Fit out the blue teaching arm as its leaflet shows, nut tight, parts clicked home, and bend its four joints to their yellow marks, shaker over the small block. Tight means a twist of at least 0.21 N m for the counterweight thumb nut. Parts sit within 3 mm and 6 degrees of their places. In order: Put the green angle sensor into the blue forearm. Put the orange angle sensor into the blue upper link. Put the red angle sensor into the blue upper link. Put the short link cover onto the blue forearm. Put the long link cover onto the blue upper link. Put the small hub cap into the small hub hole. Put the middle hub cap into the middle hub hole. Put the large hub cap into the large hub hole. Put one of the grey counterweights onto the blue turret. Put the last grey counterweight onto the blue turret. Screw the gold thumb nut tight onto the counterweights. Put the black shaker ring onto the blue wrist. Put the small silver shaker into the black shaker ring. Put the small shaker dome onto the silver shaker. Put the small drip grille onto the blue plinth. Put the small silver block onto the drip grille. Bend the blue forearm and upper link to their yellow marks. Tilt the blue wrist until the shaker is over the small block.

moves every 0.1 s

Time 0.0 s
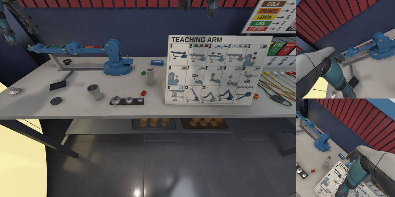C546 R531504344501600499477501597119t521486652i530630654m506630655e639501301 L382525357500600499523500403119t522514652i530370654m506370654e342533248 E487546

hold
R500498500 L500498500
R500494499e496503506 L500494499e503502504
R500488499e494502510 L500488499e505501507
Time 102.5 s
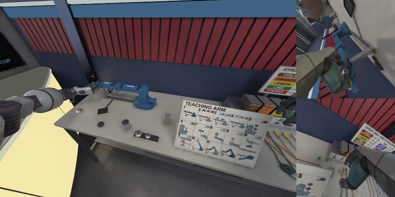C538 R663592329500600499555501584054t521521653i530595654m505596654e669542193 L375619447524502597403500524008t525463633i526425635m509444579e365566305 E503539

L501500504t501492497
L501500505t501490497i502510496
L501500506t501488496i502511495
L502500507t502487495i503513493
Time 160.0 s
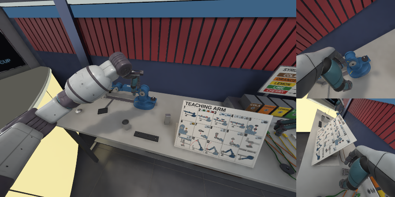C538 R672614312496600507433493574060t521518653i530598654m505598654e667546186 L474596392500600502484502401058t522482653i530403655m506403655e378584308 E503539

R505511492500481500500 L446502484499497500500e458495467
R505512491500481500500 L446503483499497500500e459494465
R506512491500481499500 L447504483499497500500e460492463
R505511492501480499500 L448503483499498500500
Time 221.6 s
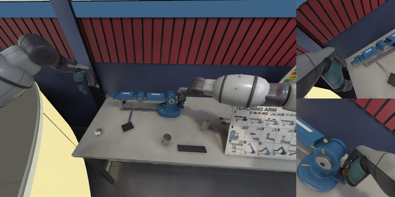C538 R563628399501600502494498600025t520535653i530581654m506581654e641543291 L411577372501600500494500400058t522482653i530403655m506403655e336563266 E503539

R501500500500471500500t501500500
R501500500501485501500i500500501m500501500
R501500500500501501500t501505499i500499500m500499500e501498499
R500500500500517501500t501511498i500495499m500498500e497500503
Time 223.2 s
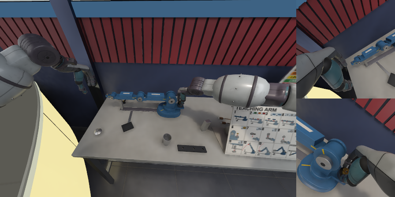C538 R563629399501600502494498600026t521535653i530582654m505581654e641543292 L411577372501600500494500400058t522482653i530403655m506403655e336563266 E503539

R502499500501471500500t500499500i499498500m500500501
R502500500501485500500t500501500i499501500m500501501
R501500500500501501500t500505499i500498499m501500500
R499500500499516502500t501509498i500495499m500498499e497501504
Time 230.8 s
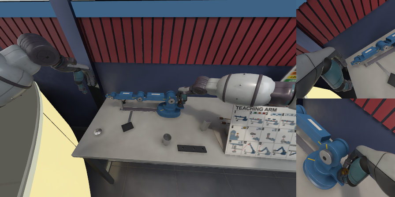C538 R563628399500600503476498597026t521534653i530582654m506580654e642541290 L411577372501600500494500400058t522482653i530403655m506403655e336563266 E503539

R501501501500501501500i500497500
R500500500500516501500t501506498i500498499m500499499
R500500500500526501500t501512497i499497499m500499499e494504507
R499500500500531501500t502514496i499495498m500498498
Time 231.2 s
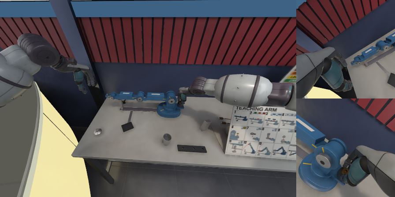C538 R563629399499600502500498600022t521537653i530579654m506579654e642542291 L411577372501600500494500400058t522482653i530403655m506403655e336563266 E503539

R499499501500532501500i499494498m500497499
R499500502500531500500t502512497i500492498m500496499e484503518
R499499502500528500500t501509498i500494498m500497499
R499499501500515499500t500503500i500498500m500499500
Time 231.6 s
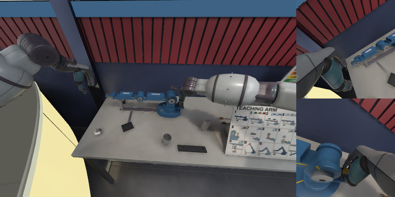C538 R563628399499600503540498592021t520537653i530579654m505578654e636544296 L411577372500600500494500400058t522482653i530403655m506403655e337563266 E503539

R500499501500499499500t501500500i500501500m500501500
R500500500500484499500t501500500i500502500m500501500
R501500499500474499500m500501500e512495487
R501500499500470499500
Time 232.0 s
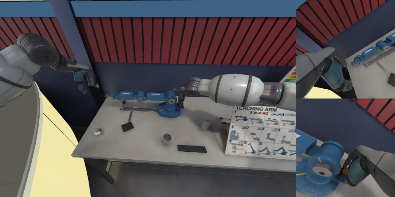C538 R563628399500600502516498599025t521535653i530581654m505579654e638544294 L411577372501600500494500400058t522482653i530403655m506403655e336563266 E503539

R501499500500469499500t500501499
R502501500500469500500e511494487
R502500500501471500500t500501500i500501501m501501500
R501499501501485501500t500499501i500498501
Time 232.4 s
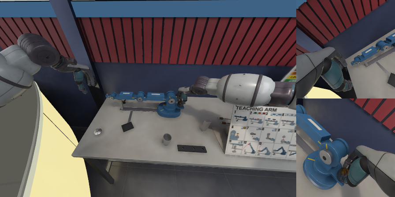C538 R563629399501600503475497597026t522535653i530581654m506580654e642541290 L411577372501600500494500400058t522482653i530403655m506403655e336563266 E503539

R501500500500501501500
R500500501499517501500t500504499i500499499m500499500
R499501500500526501500t501510497i500497498m500497499e493504508
R499501500500530501500t501510497i500496498
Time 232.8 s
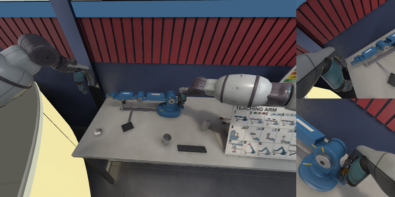C538 R563629399499600503500498600022t521536652i530580654m506579654e641542291 L411577372501600500494500400058t522482653i530403655m506403655e336563266 E503539

R499499501500531501500t502510498i500495499m500497499
R499500502500531500500t502510498i500494499e484504518
R499499502500529500500t502508498i500495499
R499499501500515499500t501503499i500499499m500499500
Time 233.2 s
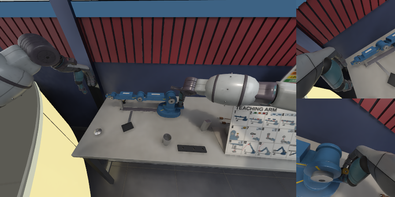C538 R563628399499600503540498592022t521536653i530579654m506578653e636544296 L411577372500600500494500400058t522482653i530403655m506403655e337563266 E503539

R499499501500499499500t500500499i500501500m500501500
R500500500500484499500e507495492
R500500499500474499500t501501500
R501499499500470499500
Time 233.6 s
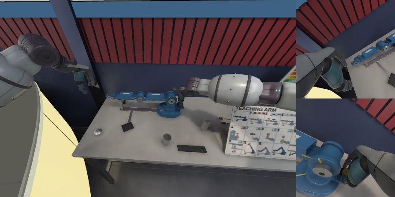C538 R563629400500600502516498599024t521535652i530580654m506579654e638544295 L411577372501600500494500400058t522482653i530403655m506403655e336563266 E503539

R502501499500469499500t500502500i500499500
R501501500500469500500e512493487
R501500500500471500500t500499501i499501501m500502501
R501499501500485501500t500503500i499500500m500500501
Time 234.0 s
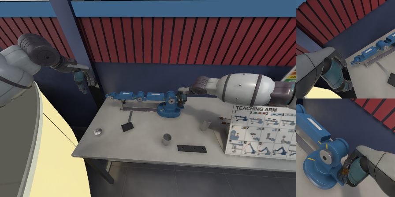C538 R563629399501600502476498597026t521534653i530580654m506580654e642541290 L411577372501600500494500400058t522482653i530403655m506403655e336563266 E503539

R501499501500501501500t501509498i500496499m500498500
R500500500500516501500t501514497i500493498m500496499
R500500500500526501500e494504507
R499500501500530501500t501513497i499492498m500496499
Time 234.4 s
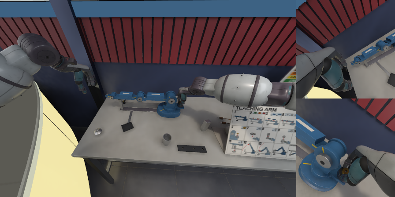C538 R563629399499600502501498600021t521537653i530579654m506578654e642542291 L411577372500600500494500400058t522482653i530403655m506403655e336563266 E503539

R499500502500531500500
R499500502500531500500t502513497e483503518
R500500501500530500500
R500499501500519500500t503512497i500493498m500497499
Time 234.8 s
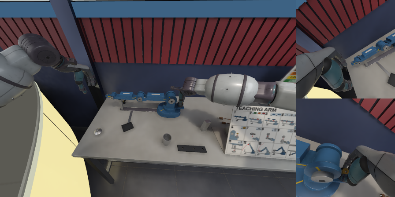C538 R563629399499600502541498591021t521537653i529578654m506578654e636544297 L411577372500600500494500400058t522482653i530403655m506403655e337563266 E503539

R499500501500508499500t503511497i500494498m500498499
Rt503510498i500495499
R500500500t502509498
R500500500500499500500t502507498i500497499m500499499
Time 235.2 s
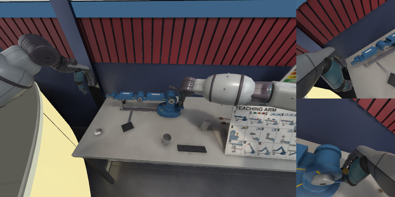C538 R563629400499600502544498590021t521537653i530579654m506578654e634545298 L411577372500600500494500400058t522482653i530403655m506403655e336563266 E503539

R500500500500496500500t500502500i500499500m500499500
R500500500500491499500t500499500i500500499m500501500
R500500499500482499500e510496490
R500500499500474500500i500501500m500501500
